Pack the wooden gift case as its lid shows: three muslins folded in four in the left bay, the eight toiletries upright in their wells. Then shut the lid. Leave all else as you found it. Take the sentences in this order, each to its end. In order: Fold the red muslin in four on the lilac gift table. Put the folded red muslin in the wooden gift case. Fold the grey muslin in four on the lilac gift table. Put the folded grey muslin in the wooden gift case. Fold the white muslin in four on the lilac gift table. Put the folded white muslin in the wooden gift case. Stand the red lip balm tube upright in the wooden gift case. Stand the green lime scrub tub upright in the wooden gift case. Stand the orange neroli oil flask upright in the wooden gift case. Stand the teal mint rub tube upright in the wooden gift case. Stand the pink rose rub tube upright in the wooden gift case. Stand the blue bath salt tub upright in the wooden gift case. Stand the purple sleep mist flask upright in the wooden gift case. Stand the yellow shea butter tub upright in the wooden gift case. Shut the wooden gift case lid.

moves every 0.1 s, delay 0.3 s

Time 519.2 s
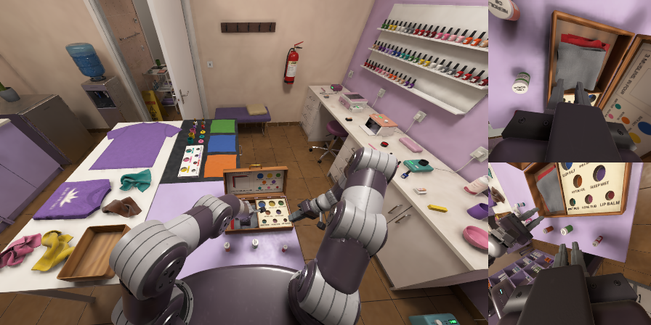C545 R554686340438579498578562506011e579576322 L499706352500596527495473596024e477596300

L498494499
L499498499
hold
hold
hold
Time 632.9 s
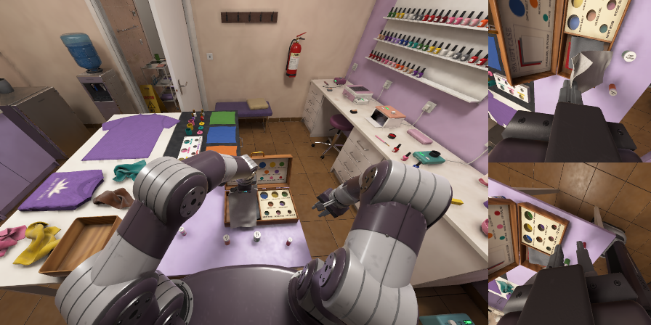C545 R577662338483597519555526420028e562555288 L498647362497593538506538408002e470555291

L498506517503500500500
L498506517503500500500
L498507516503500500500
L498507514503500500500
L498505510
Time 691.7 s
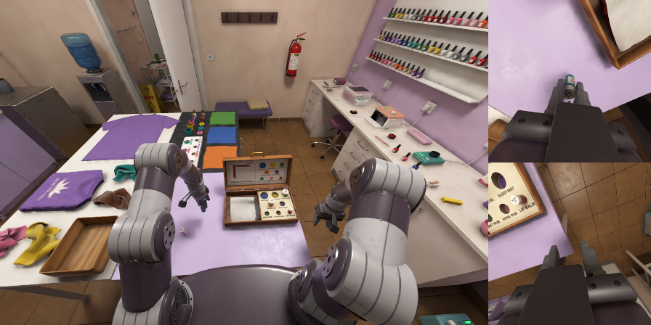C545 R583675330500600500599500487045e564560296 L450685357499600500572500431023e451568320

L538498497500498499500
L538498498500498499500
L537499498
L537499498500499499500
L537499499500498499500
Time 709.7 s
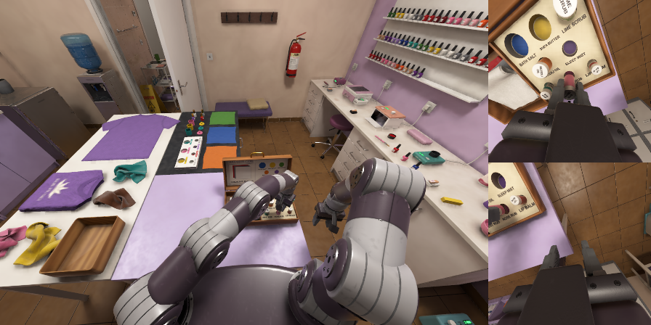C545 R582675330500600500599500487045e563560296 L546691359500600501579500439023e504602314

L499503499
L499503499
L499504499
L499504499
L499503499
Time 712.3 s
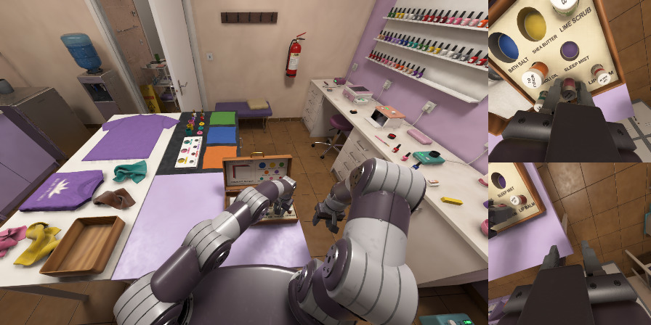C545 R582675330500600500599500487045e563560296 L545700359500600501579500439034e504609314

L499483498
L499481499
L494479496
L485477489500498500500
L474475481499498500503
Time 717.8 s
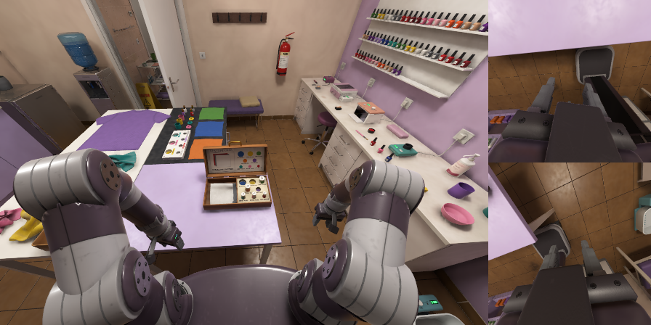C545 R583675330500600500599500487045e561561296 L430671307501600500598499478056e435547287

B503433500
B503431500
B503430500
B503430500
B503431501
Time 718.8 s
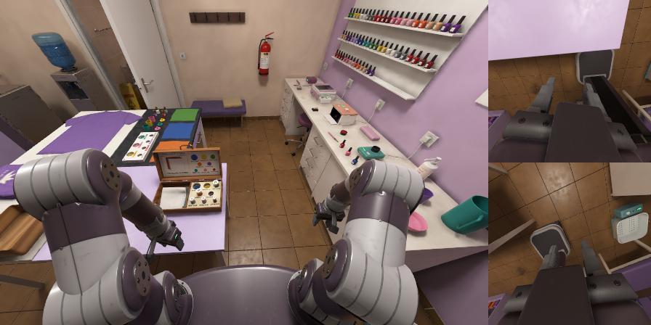C545 R583676330500600500599500487045e563561296 L429671307500600500598500479056e437547287

B502453500
B502459501
B502465501
B501473500
B501480500
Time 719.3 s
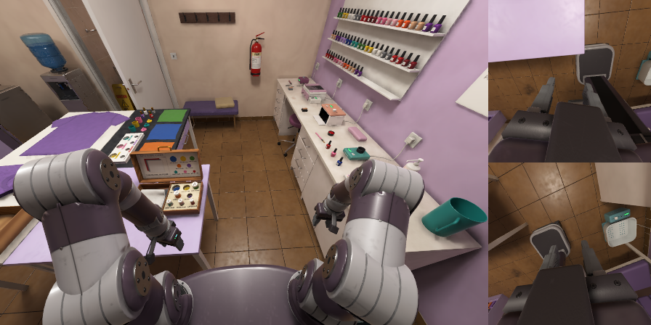C545 R582676330500600500599500487045e561561296 L429671307500600500598500479056e434547287

B500488500
hold
B502498503
B506495507
B509491512
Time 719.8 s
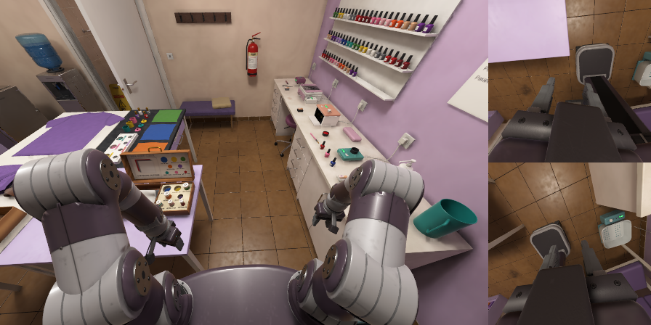C545 R582676330500600500599500487045e563561296 L429671307500600500598500479056e436547287

B512487517
B516483522
B520479527
B523476532
B526474536
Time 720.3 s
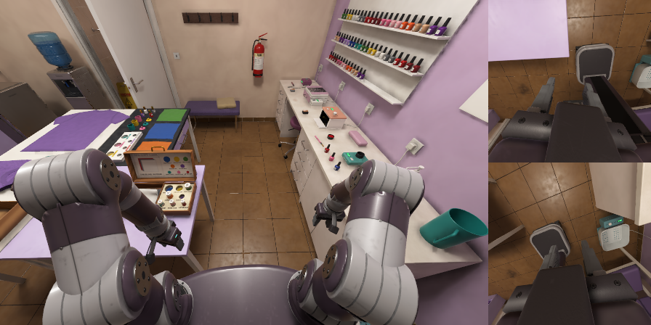C545 R583676330500600500599500487045e564561296 L429671307501600500598500478056e437547288

B529471540
B532468544
B535465548
B538463551
B540461555
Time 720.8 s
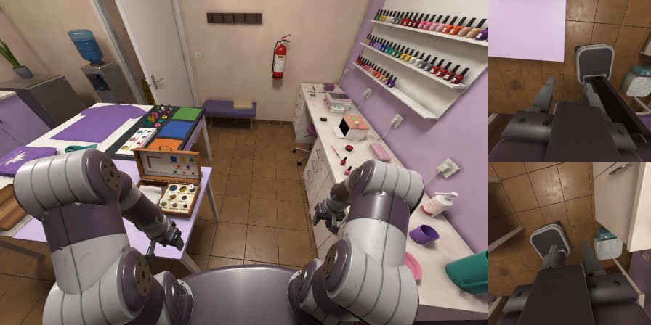C545 R583675330500600500599500487045e563561293 L429671307501600500598500478056e436547287

B543458558
B545456560
B547455563
B548454565
B550452567
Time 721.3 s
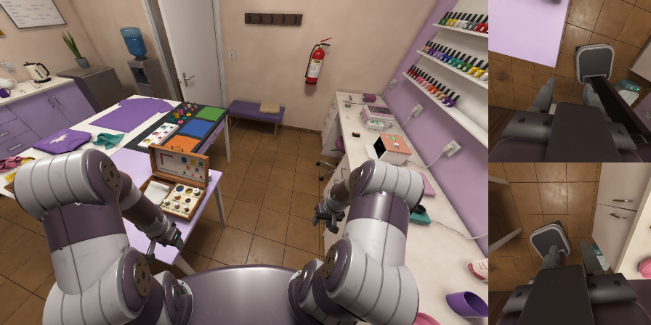C545 R583676330500600500599500487045e562561292 L429671307500600500598500479056e436547287

B551451569
B552450570
B553450570
B554449571
B554449572
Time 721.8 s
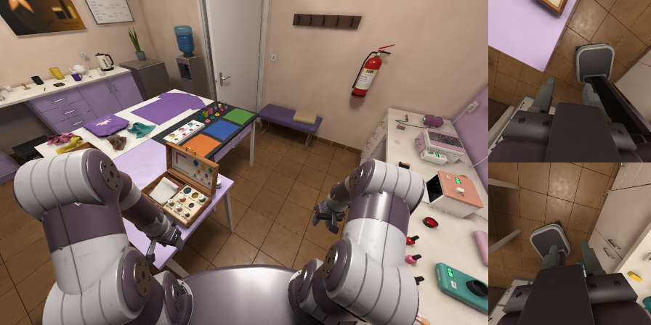C545 R583676330500600500599500487045e562561292 L429671307500600500598500479056e435547286

B553450571
B552450570
B552450570
B551451569
B550453566
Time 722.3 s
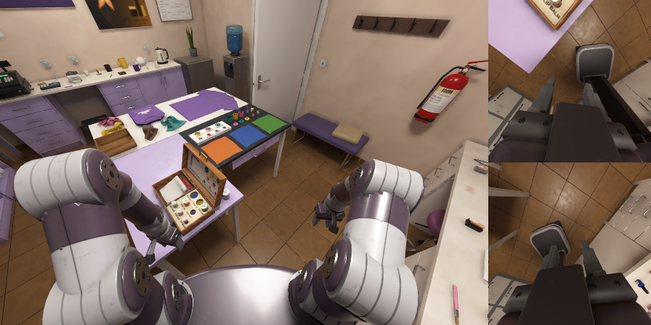C545 R583676330500600500599500487045e563561296 L429671307500600500598500479056e437547287

B549454564
B547455563
B544457561
B542459557
B540461554
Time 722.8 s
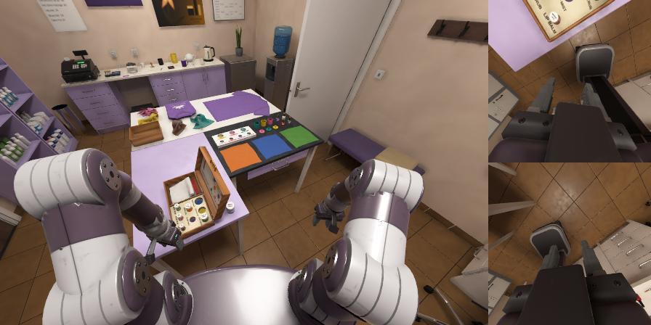C545 R583676330500600500599500487045e563561296 L429671306500600500598500479056e437547287

B538463551
B535465548
B532468544
B528471539
B525474535
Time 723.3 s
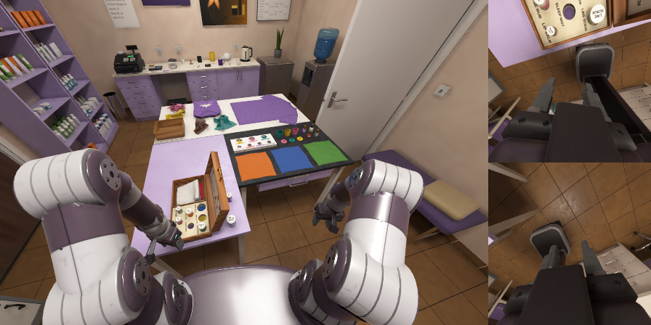C545 R583676330500600500599500487045e562561293 L429671306500600500598500479056e436547286

B522478531
B519481526
B516484521
B512487517
B508491512
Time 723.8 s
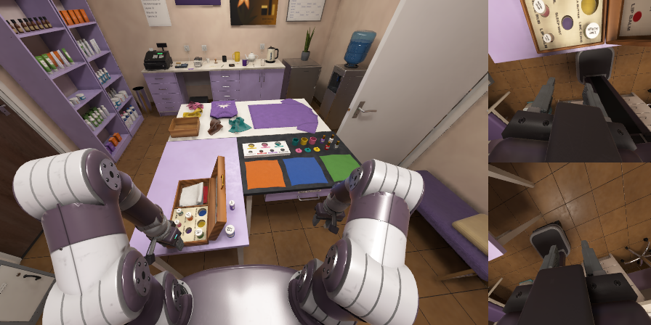C545 R583676330500600500599500487045e563561294 L429671306500600500598500479056e436547286

B505495507
hold
hold
hold
hold
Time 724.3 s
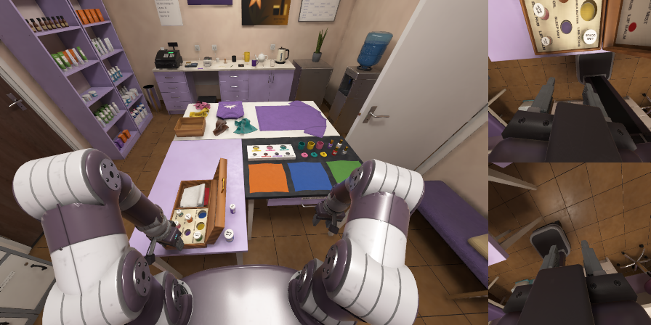C545 R583676330500600500599500487045e563561296 L429671306500600500598500479056e437547287

hold
R495500500501498500503 L498499499500499500500
R489499500501496500500 L495499498500498500500
R480499499502492501500 L490498497500497500500
R472499500503489501500 L487498495500496500500
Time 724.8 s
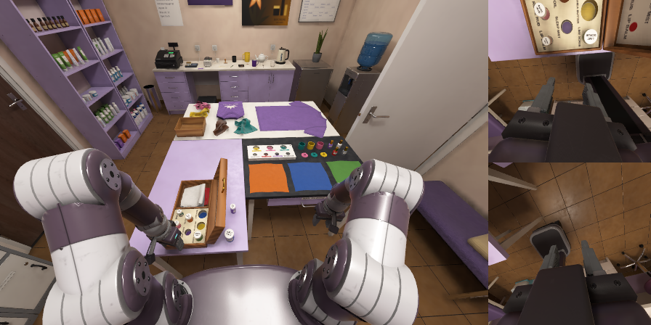C545 R582676330500600500599500488046e563561296 L429671306500600500598500479056e437547287

R469500500503487501500e487494500 L485498494500495500500e496500497
R468501500503487501503e488494501 L485497495500495500500e494499494
R468502500503487502500e488494503 L485497495500495500500e494499494
R468501500503487502500e488495503 L485498494500495501500e492499496
R468501500503486502500e487497502 L486498493500495501500e496499498
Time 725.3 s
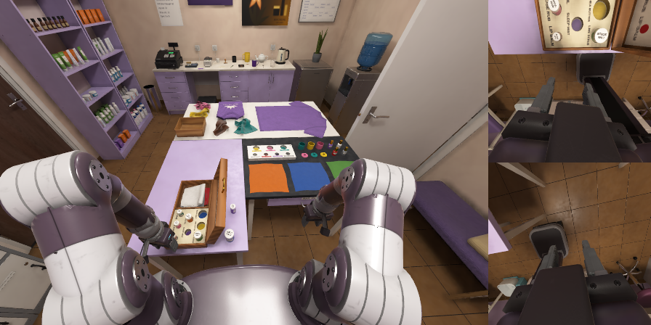C545 R566677330498600505599501511051e557559295 L421670304501600500599499488056e434547285

R468502500504486502500 L486498493500495500500e493499495
R469502500504487502500 L485497493500495500500
R469502500503487501503 L485497493500494501500
R469502500503487501500e487501501 L486498492500494501500e497500497
R470503501504486502500e488502499 L487499492500495500500e493500495
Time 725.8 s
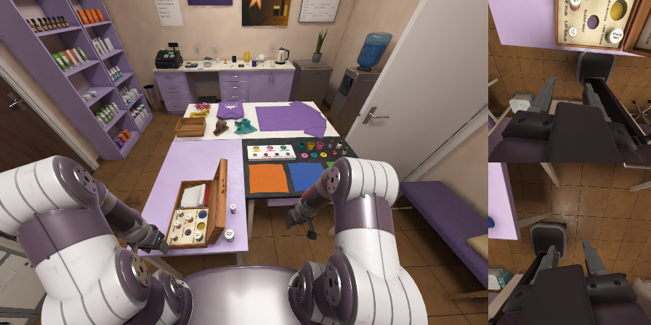C545 R551678330495599510594502533051e550559295 L414669301501600500600499496056e430547282

R471503501504486502500e488504497 L487499492500495500500e493500495
R471502500503487502500e488505495 L486499492500495500500e493500495
R471502500503487502500e489506494 L486499492499495501500e493500496
R471503500503486502503e489507494 L486499492499495501500e493500497
R471503500503486503500e491507495 L487499492500495500500
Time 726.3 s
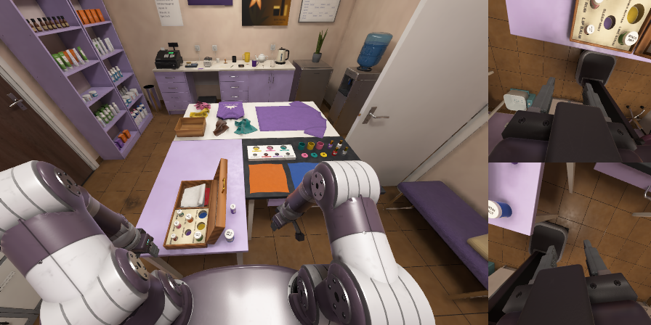C545 R534680330490599514583500556054e542560295 L406669297501600501600499507056e426547279

R472503500502487504500 L487499491500495500500
R472504500502487504500 L487499491500495501500
R473504500502487505500e494511495 L487499491500495501500e496500498
R473505499502487505500e494511497 L488499490500495500500e490499496
R473506499503487505503e493511498 L488499489500496500500e490499496
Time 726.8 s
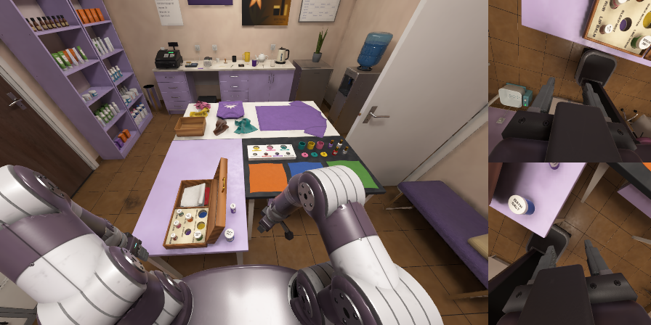C545 R517682330481597515564501577057e537563293 L398667292500600500598500517056e422547276

R473506499502486505500e497507500 L487500489500496500500e492502495
R474507499502486504500 L487500489499495500500
R474508500502487504500 L488499488499495501500
R475507500502487505503e492512505 L488499488500495501500
R476508499502487505500 L488499488500495500500
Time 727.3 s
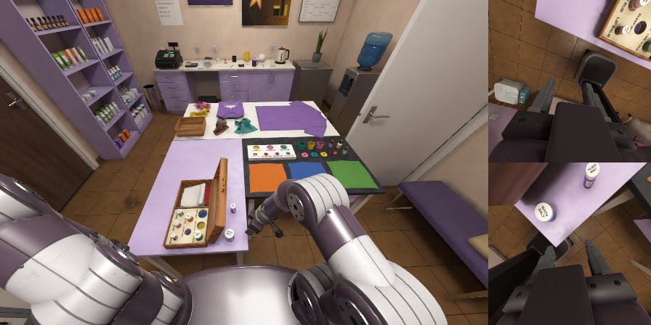C545 R504685330471595513545502589060e533569293 L391667287501600500597499525056e418547273

R476509499502487505500e491513506 L488499487500495500500e495501497
R477508499502487504500 L489500487500496500500
R479507499502488504500e491511507 L490499488500496500500e495501496
R484506499502491504500e493509506 L493499491499497501500e496500497
R490504500501494503500 L496499494499498501500
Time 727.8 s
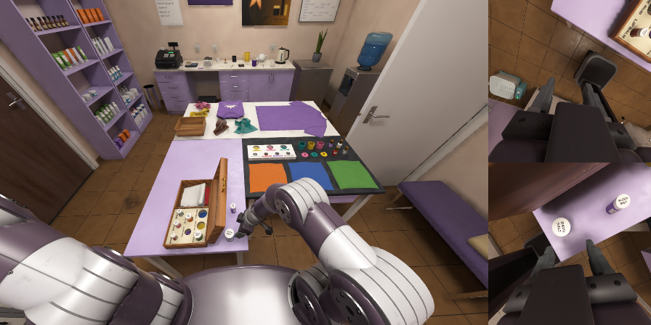C545 R491690329462592507522501598063e528576297 L384667280501600501594499534056e414548270

L499499497
R500500500
hold
hold
hold
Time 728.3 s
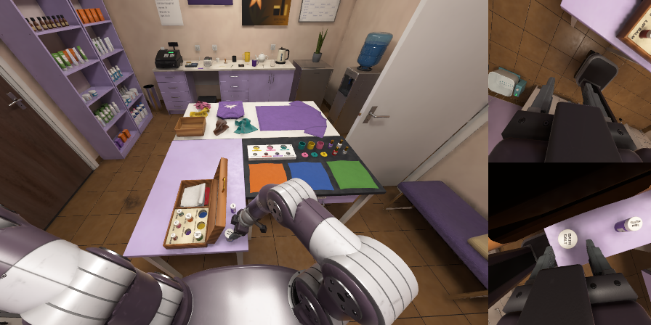C545 R485692329458591505512500599063e526579299 L382667277500600500593500537056e413548268

hold
hold
L502499500
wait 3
R500502500
R498506500
R494510499e493507506
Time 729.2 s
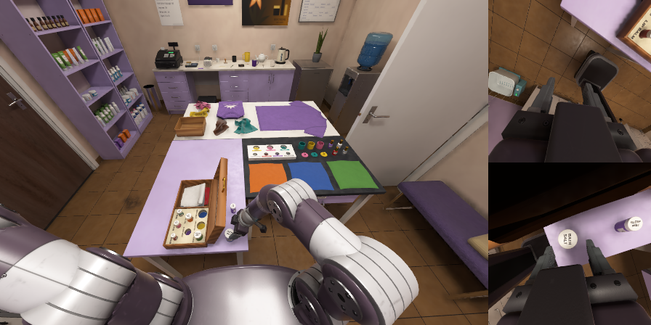C545 R485692329458591505512500599063e526579299 L382667277500600500593500537056e413548268

R492514498e490509508
R491516498501500500500e490513506 Le499500500
R491515499
R494511499
R497507499 L502499499
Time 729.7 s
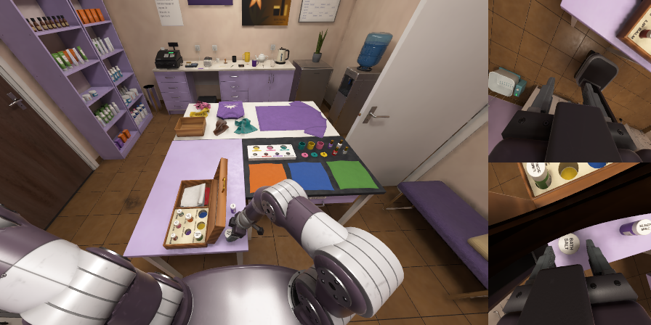C545 R482699329458591505512500599063e522584301 L382668277500600500593500537056e413548268

R499503499
hold
hold
R501499499500500500493
hold
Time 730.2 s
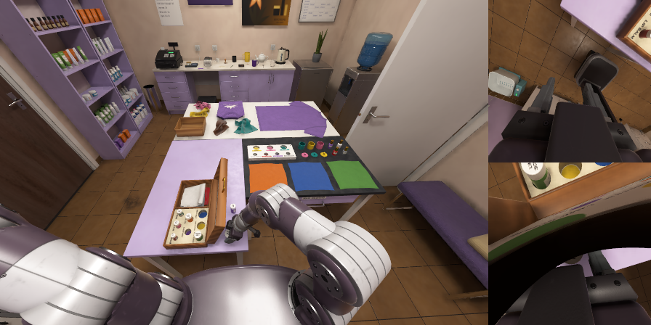C545 R479703329458591506512500599063e520588302 L382668277500600500593500537056e412548269

R500499500500500500493
hold
R501499500500500500493
hold
R501500499500500500493
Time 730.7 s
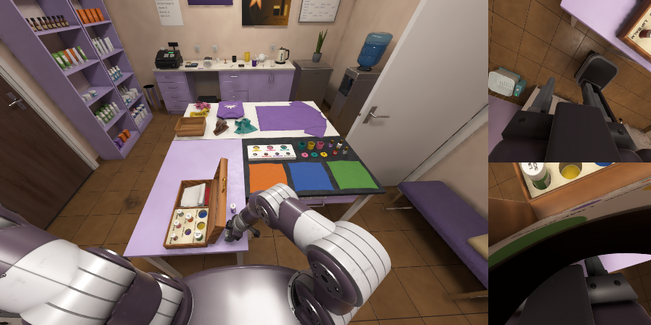C545 R479703329458591505512500599049e520588302 L382668277500600500593500537056e412548269

hold
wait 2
R504495499
R507490499
R510481499500500501500
R514474497
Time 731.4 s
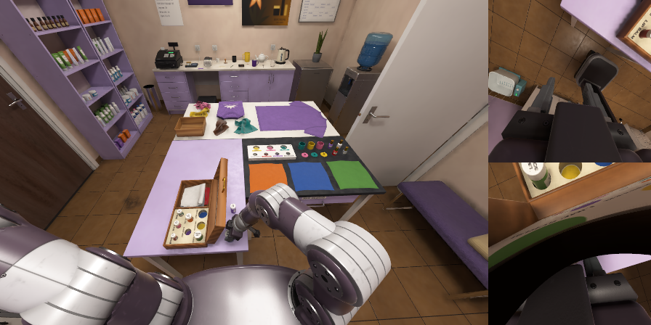C545 R480701328458591506512500599045e520587301 L382668277500600500593500537056e413548268

R515471496
R514470495
R514468494500501500500
R513468493
R513468492499501500500e509470491 Le501500500
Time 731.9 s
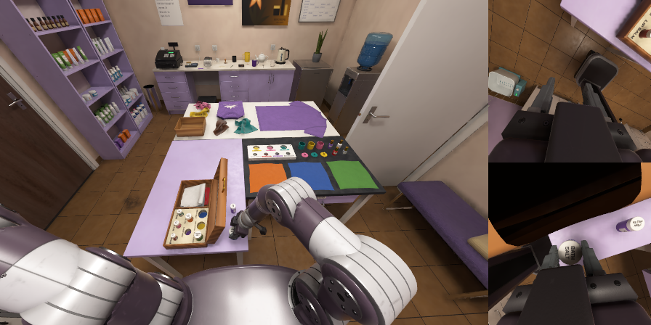C545 R487687327458590506513500599045e526575298 L382668277500600500593500537056e412548269

R512468492e507468493 Le502500500
R510468493500501500500
R508467493500501500500
R505466493499502500500
R503466494499503500500
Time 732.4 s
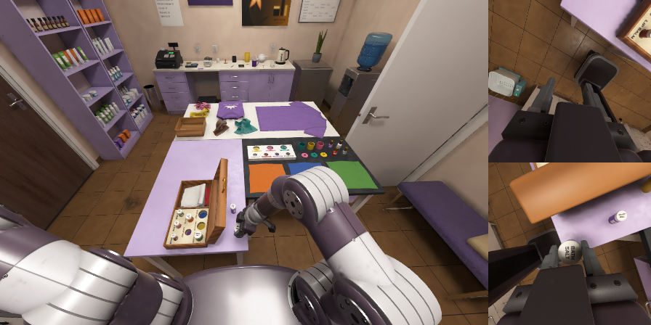C545 R493672323458590507515500599045e532559290 L382669277500600500593500537056e413549268

R500464495500504500500
R497461495500505500500
R495461495500506500500
R494463495500506501500
R492470497500506501500
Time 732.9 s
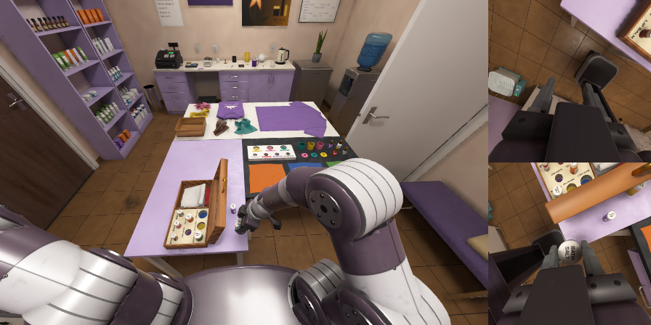C545 R493651320459591510523500597045e536544279 L382669277500600500593500537056e413549269

R490477499500507500500
R485484500499509500500
R479489500499511501500
R473491500500512501500
R468492500500513501500
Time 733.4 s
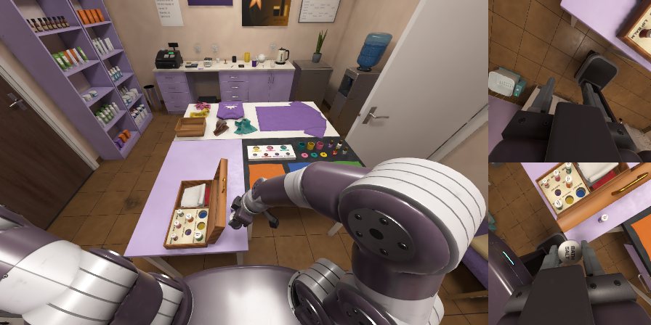C545 R488639319461591515535500594045e539537271 L382669277500600500593500537056e413549269

R466493500500513501500
R466494500500512501500
R470497501500512502500
R476500502500513502500
R479503503500513501500
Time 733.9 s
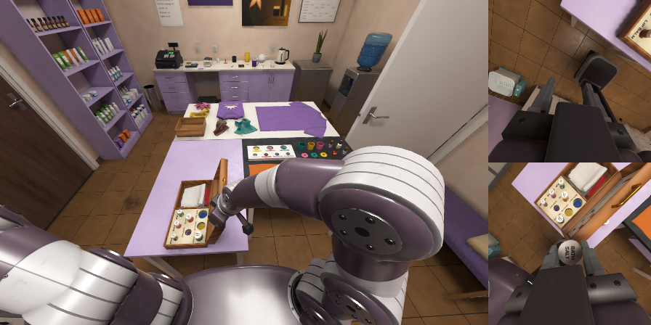C545 R472635319466591524556499583045e531536274 L382669277500600500593500537056e413549269

R480506505500513501500
R481510506500513501500
R482513507500512500500
R483516508500512500500
R484518508500513501500
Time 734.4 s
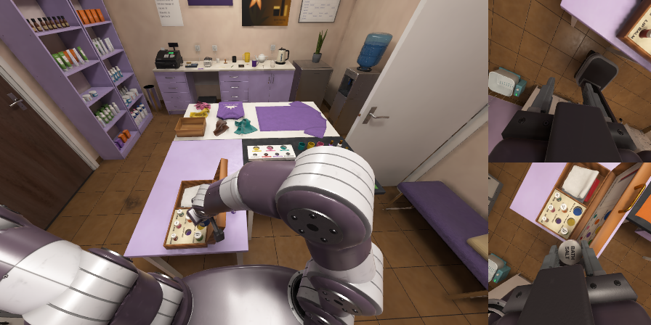C545 R459638321472591532575500567045e520540278 L382669277500600500593500537056e413549269

R485519509500513501500
R487519510500513501500
R489520511500513501500
R491520511500512500500
R493518511500512500500
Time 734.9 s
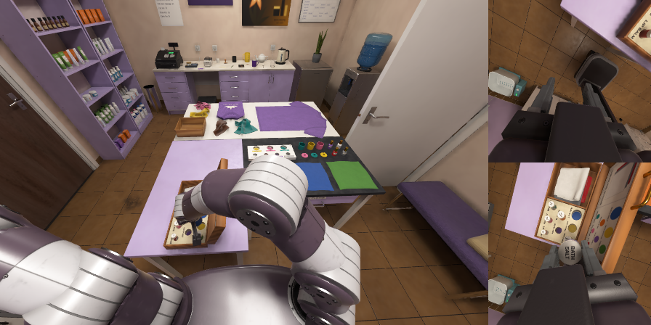C545 R449648326480591538588500547045e506548283 L382669277500600500593500537056e413549268

R496517512500513501500
R498516513500513501500
R499515514500513500500
R498514515500513500500
R498513516500512500500
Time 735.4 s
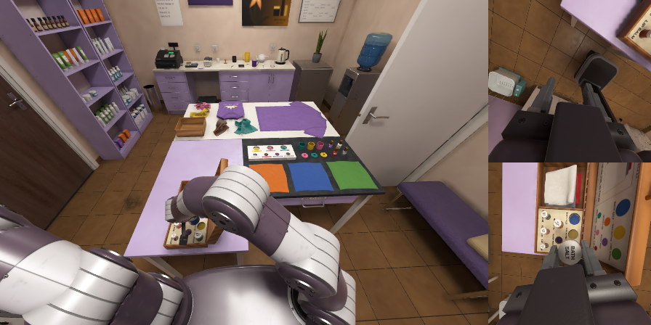C545 R445660334491591541597500522045e495558288 L382669277500600500593500537056e413549268

R498513516501512500500
R499514517501512501500
R499514517500512501500
R499514517500512500500
R499516517501513500500
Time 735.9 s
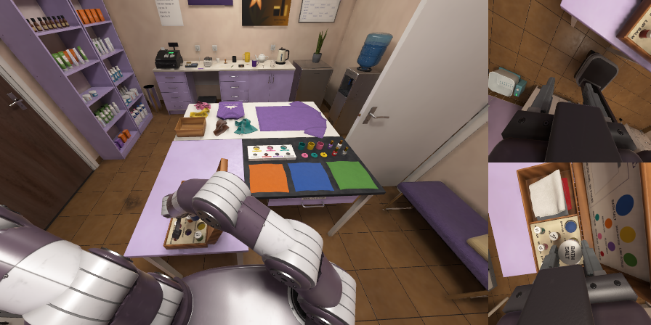C545 R443668343501591542600500499045e489569294 L383669277500600500593500537056e413549268

R500517516501512501500
R501519515500512501500
R502521514500511500500
R503523514501509500500
R505524512501508501500
